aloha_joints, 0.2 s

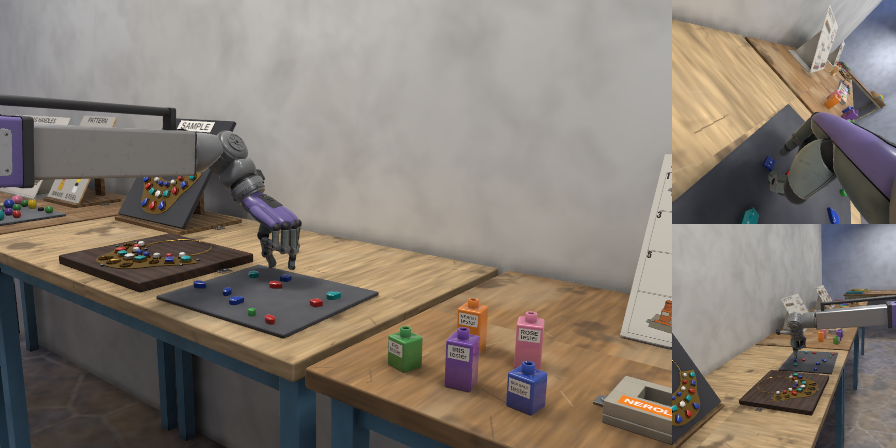R joints 6 85 269 -37 -80 84, 817 -189 46, 0 -1 -100, 9 -100 1, 10, tips 15 27 122, 15 68 123, 6 36 87, -9 32 78, -18 32 70. Torso joints 589. Base. Camera -114 -868 363, 84 51 -21, 52 -86 0
[0.105, 1.488, 0.269, -0.650, -1.391, 1.466, 0.11, 0.015, 0.027, 0.122, 0.015, 0.068, 0.123, 0.006, 0.036, 0.087, -0.009, 0.032, 0.078, -0.018, 0.032, 0.070, 0.589, 0.000, 0.000, 0.000]

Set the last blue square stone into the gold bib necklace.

[0.106, 1.484, 0.270, -0.650, -1.388, 1.468, 0.11, 0.016, 0.026, 0.122, 0.015, 0.068, 0.123, 0.006, 0.036, 0.086, -0.009, 0.032, 0.077, -0.018, 0.032, 0.070, 0.589, 0.000, 0.000, 0.000]
